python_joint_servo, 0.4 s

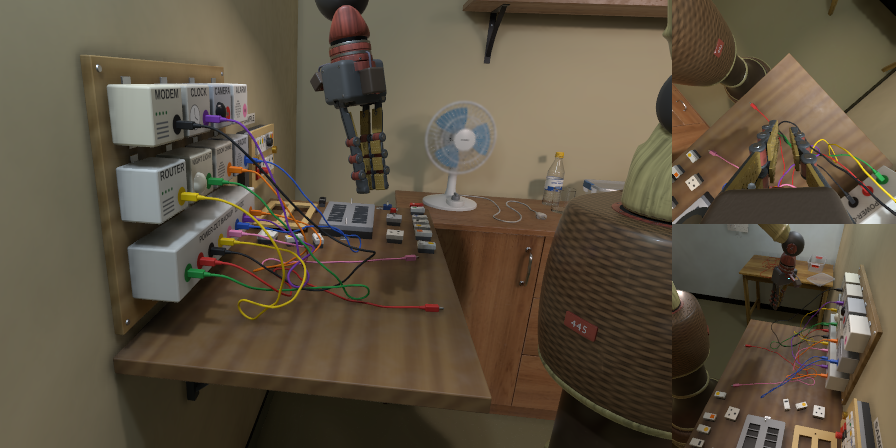R joints 22 15 25 88 7 62 -137, 539 -169 256, -14 17 -98, 92 37 -7, 18. Torso joints 318. Base. Camera 859 451 405, -38 -87 -31, -92 38 4
arm.servo_j([0.377, 0.268, 0.444, 1.539, 0.118, 1.087, -2.388])
arm.gripper.move(0.018)
torso.move(0.318)
base.move(0.000, 0.000, 0.000)

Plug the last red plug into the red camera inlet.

arm.servo_j([0.356, 0.229, 0.565, 1.683, -0.012, 0.877, -2.773])
